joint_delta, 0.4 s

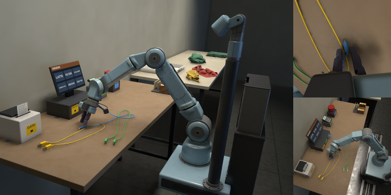R joints -6 32 10 97 14 46 -85, 603 189 39, 17 41 -90, 92 -38 0, 20. Torso joints 343. Base. Camera -124 1208 583, 35 -89 -31, -92 -38 6

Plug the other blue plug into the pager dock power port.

R507527506491505484489500
